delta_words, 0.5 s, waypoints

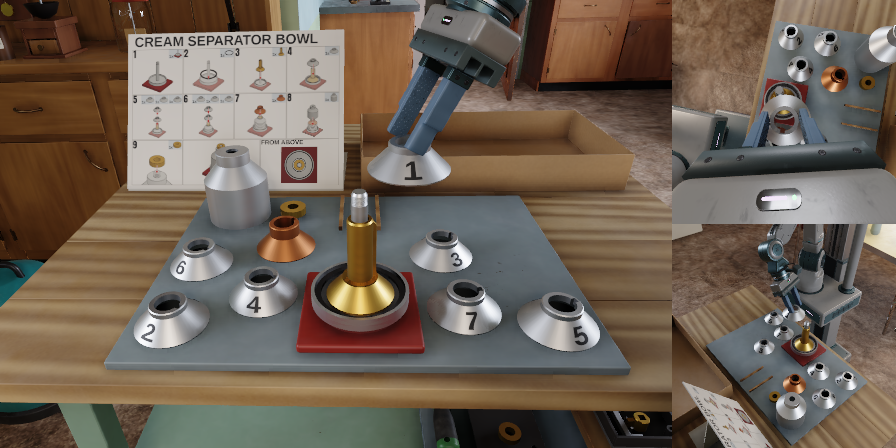R 71 163 470, -48 87 -12, -23 1 97, 43. Base. Camera 393, -1 50 87, 100 3 0

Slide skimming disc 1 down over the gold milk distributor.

R left 52 down 20 near 22 cw 2 close 10 B500500500
